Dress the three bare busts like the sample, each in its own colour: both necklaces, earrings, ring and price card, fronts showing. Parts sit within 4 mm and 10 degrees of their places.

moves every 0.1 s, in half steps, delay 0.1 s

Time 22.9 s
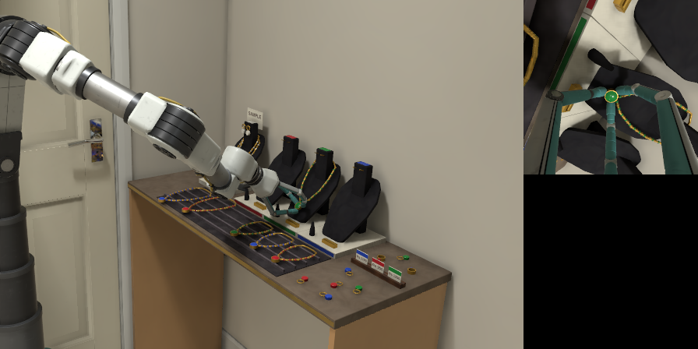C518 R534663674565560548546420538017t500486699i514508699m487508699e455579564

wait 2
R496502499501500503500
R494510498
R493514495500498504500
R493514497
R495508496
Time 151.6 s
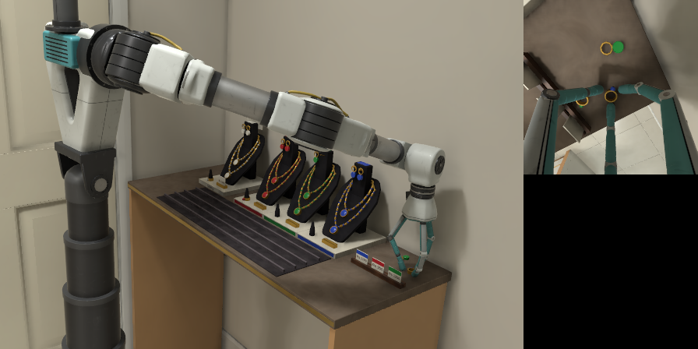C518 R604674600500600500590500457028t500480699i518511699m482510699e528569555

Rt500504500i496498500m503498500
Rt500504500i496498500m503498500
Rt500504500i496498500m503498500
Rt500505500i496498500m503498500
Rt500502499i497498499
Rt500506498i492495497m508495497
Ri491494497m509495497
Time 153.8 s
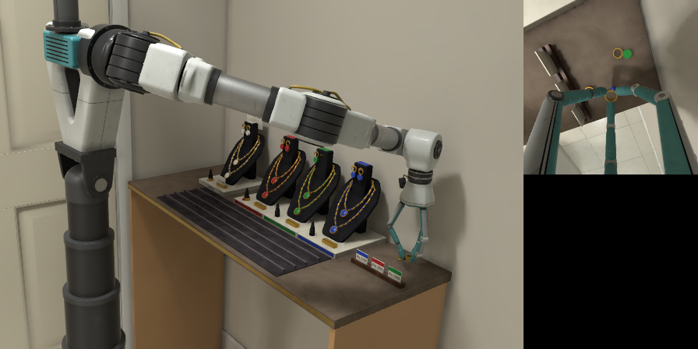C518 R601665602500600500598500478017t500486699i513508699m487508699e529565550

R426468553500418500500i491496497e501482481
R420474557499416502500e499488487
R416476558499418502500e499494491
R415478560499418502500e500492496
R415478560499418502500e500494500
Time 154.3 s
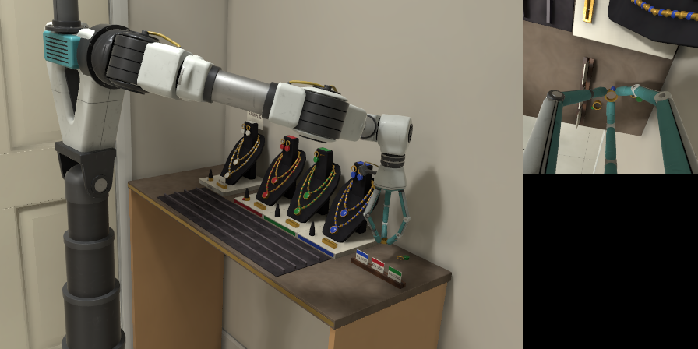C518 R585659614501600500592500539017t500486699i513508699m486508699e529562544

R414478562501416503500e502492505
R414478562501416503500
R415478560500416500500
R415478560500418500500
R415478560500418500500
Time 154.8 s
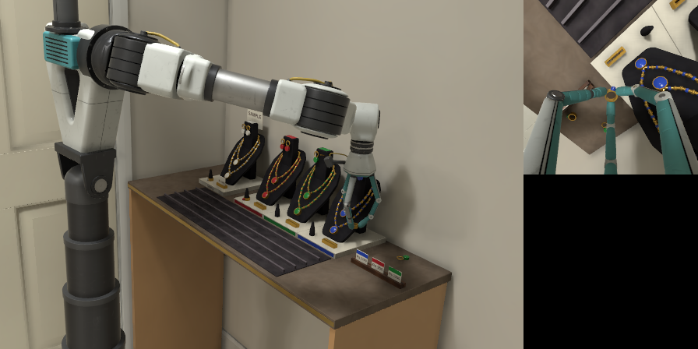C518 R567655627500600500551500586017t500486699i513508699m486508699e529560545

R415480560499418502500
R417484560499418502500e505496532
R418492557499418502500e504498534
R429504552502428501500t500506498i491494497m509495497e503502531
R439518541502442501500
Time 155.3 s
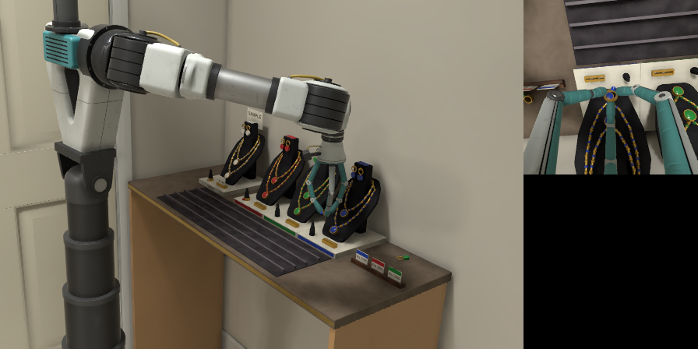C518 R549652640500600500491500600017t500486699i513508699m486508699e530559551

R460534527500462500500
R475544516500478500500
R487534506500490500500
hold
R496502499
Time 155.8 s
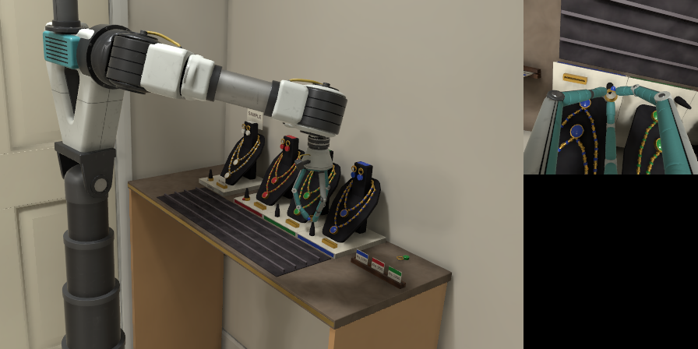C518 R542659645500600500468500595017t500486699i513508699m486508699e530563557

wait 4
R498498499
hold
hold
R500512500500498500500
R501526498498496499500
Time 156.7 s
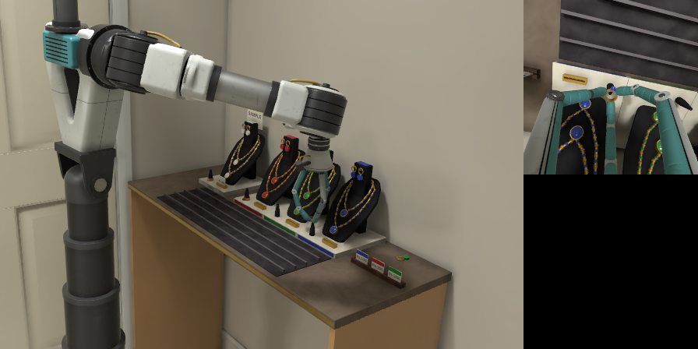C518 R543660644500600500468500595017t500486699i513508699m486508699e530563556

R501540498
R500544500500496500500
R498542499
R496534499
R496518500
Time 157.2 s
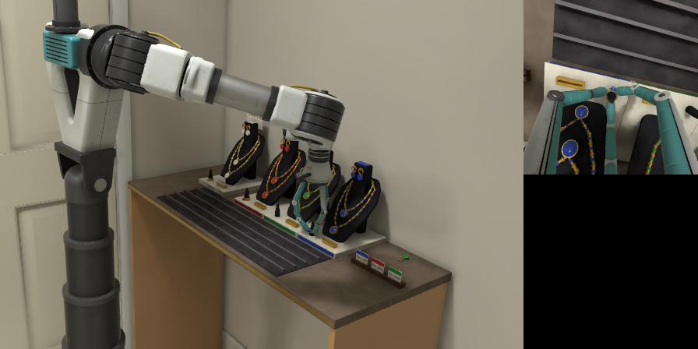C518 R543668644499600499466500594017t500486699i513508699m486508699e529567558

Rt500504499i493496498m507497498
R497500501t500501499i498499499m502499499
Rt500499500i501500500m499500500
Rt500499500i501501500m499501500
Rt500498500i502501500m498501500
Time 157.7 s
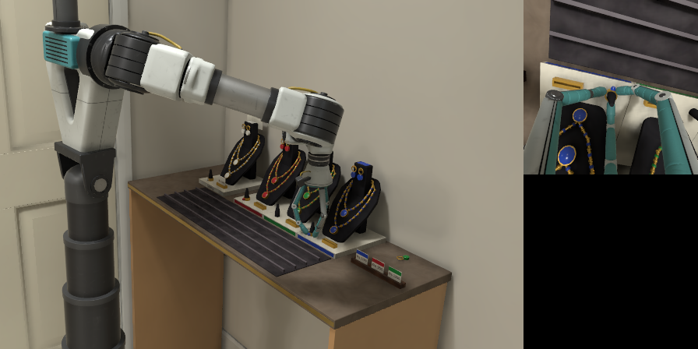C518 R543670644499600500466500594019t500485699i514508699m485508699e529568558

Rt500498500i502502500m498501500
Rt500495500i504503500m496502500
Ri505503500m495503500
Ri505502500m495503500
Rt500499500
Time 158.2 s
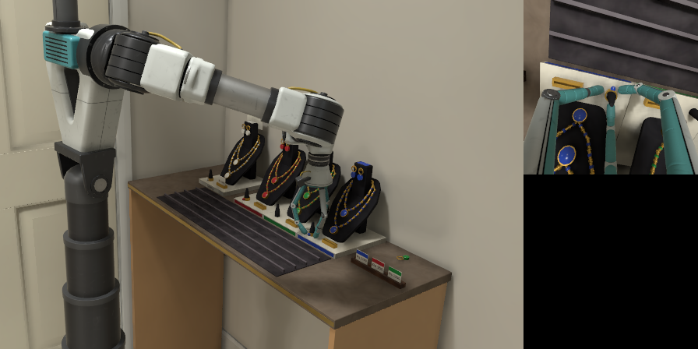C518 R543670644499600500466500594029t500480699i518511699m481511699e529568558

Ri501499500m497501500
Ri499499500m498501501
Ri500499500m499500500
Rt500504499i494497499m506497499
Rt500507498i492496498m509495498
Ri492496498
R496492500t500496501i504502501m498501501
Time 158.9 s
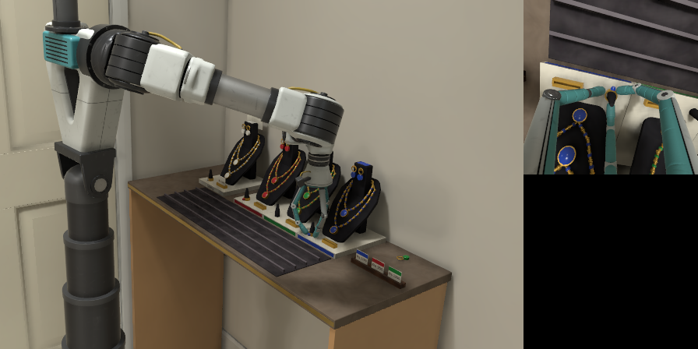C518 R543670644499600500466500594020t500484698i514508698m485509698e529568558

R496472500t500493502i506503502
R498448499m495503502
R498436499500506500500t500498501i502501501m498501501e506470490
R498436499500512500500t500503500i497499500m502499500
R503450493498520499500t500505500i495497500m505497500
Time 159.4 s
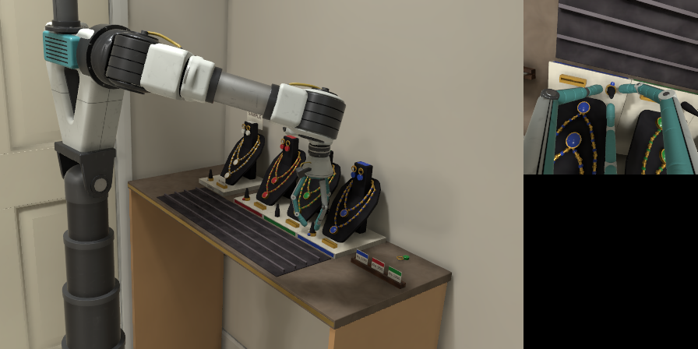C518 R543663644500600500467500594031t500478700i519511700m481511700e529565557

R511464483498528499500t500506500i495497500
R527476463500544500500t500504500i496498500m504498500
R541484443500558500500t500505498i494497498m505497498
R556490427500570500500t500501500i499499500m501499500
R561492418500576500500
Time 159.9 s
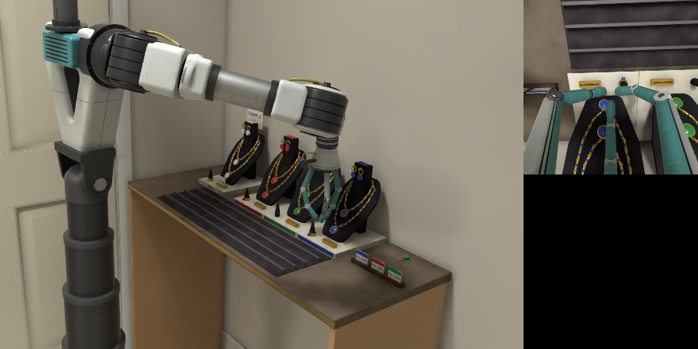C518 R549656637500600500497500600014t500486699i511507699m488507699e530562551

R564492417501578498500i502501501m499501501e491486439
R564492415501580498500
R564492415501580498500
R564494417500578500500
R556502425500570500500
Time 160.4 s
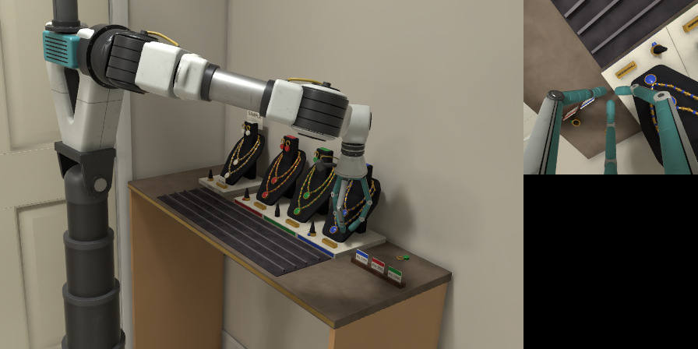C518 R564655619500600500554500584017t500485700i513507700m487508699e528559538

R548512437500560500500
R532526456498542499500
R519532473498524499500
R507526488
R500512496501504498500
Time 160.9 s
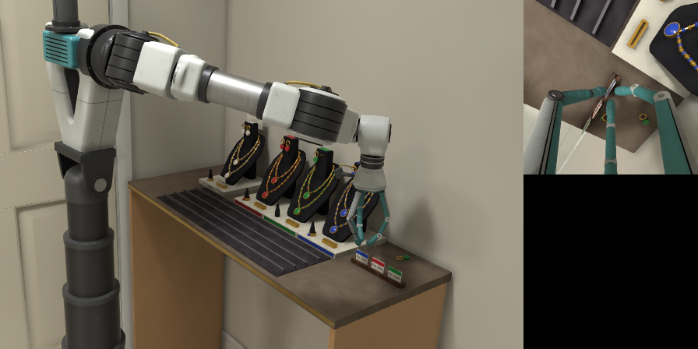C518 R572660608499600500580501560017t500485700i513507700m487508699e526560533

hold
hold
R496498500
R497502501
R495516502
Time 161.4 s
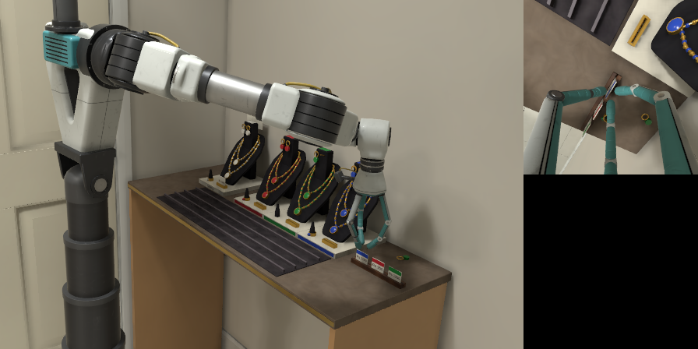C518 R573661608500600500581500559017t500485700i513507700m487508699e526561533

R496532500
R496540500
R497538501e504508517
R497522501e504504512
R497508501500500500500e502502507
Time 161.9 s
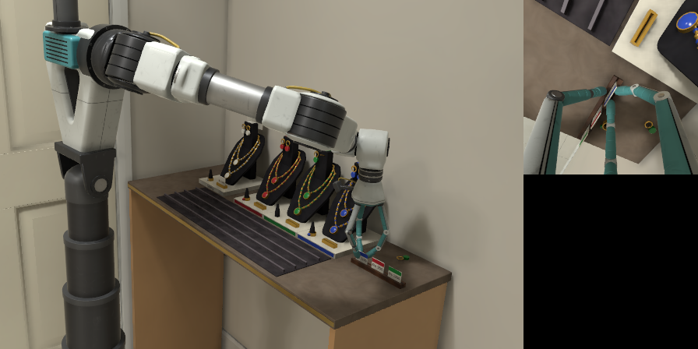C518 R572669608500600500580500559017t500485700i513507700m487508699e526563534

hold
hold
hold
Rt500503500i497498500m502499500
Rt500506500i495497500m504497500
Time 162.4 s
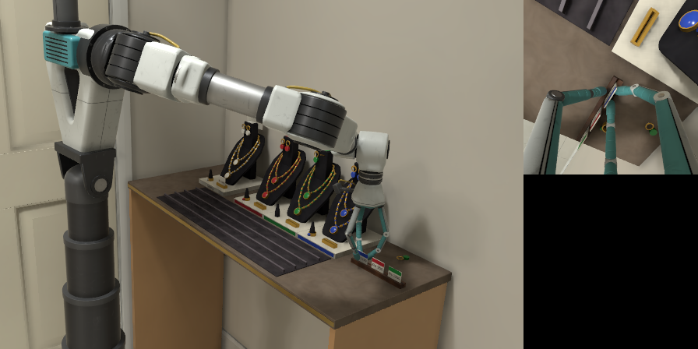C518 R572669608500600500580500559017t500485700i513507700m487508699e526563535

hold
Rt500506500i495497500m504497500
Rt500506500i500499500m505497500
Rt500506500
Rt500500499i501500499m505497499
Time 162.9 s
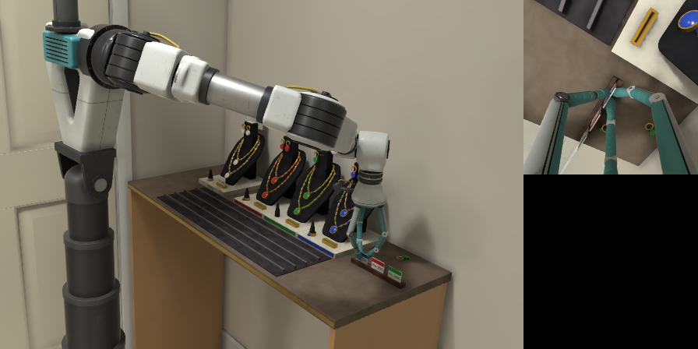C518 R572669608500600500580500559004t500493700i508505700m492505700e526563535

Rt500504498i495497498
Rt500509496i489493495m509493495
Rt500515495i483490493m514490493
Rt500517494i484489493m516489492
Ri486489494
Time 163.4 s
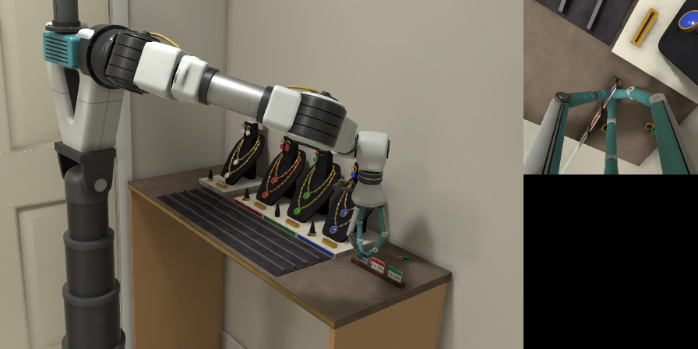C518 R572669608500600500580500559000t500494699i504504698m495504699e526563535

R498494499t500515494m515488492
R498482499
R497468501
R496470500
Ri485489492m516489492
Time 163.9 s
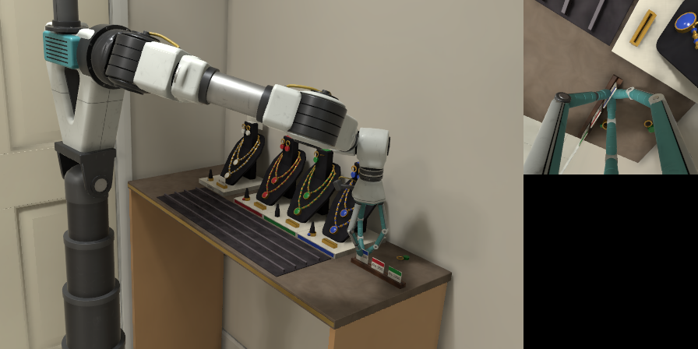C518 R573666608500600500580500559000t500495699i504504699m495504699e526562534

hold
hold
R489486511501500503500
R476476525504500506500
R454468553508498512500
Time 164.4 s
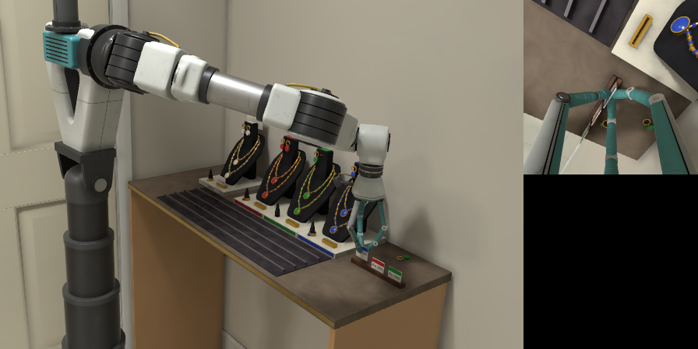C518 R572664609499600500580500559000t500495699i504504699m496504699e526561534

R433470575511498515500
R423474590513498516500
R423482588513498516500e508504531
R442498568510500512500
R462512543508500507500
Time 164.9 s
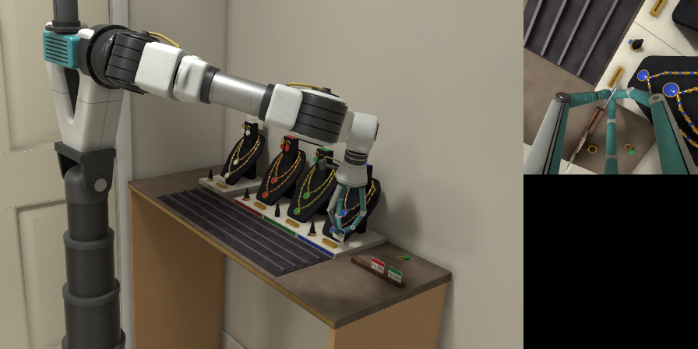C518 R557659626488599509579504561000t500495699i504504699m496504699e527562538

R480516520
R489510506
hold
hold
hold
R498500499499500502500
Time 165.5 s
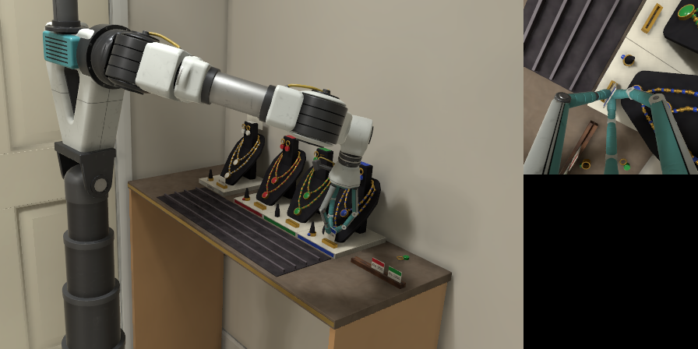C518 R554662630486598511579504561000t500495699i504504699m496504699e528563541

R500502496
R502506494499500504500
R503506493
R502506494500500500500
R499506497497500497500
